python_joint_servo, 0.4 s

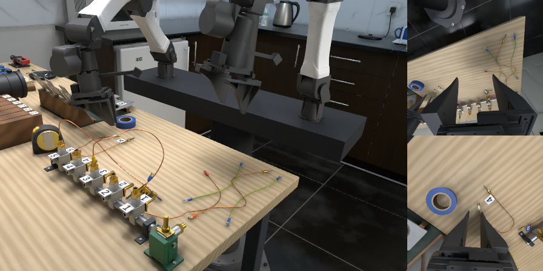R joints 15 45 75 58 79 66, 470 -118 45, 0 19 -98, 78 62 12, 25. L joints 19 6 103 58 90 1, 355 199 149, 21 -7 -97, 31 95 0, 75. Camera 1013 584 419, -74 -52 -43, -60 80 6
right.servo_j([0.258, 0.779, 1.306, 1.005, 1.383, 1.155])
right.gripper.move(0.025)
left.servo_j([0.329, 0.108, 1.802, 1.005, 1.574, 0.014])
left.gripper.move(0.075)

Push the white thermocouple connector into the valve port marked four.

right.servo_j([0.258, 0.808, 1.281, 1.040, 1.383, 1.157])
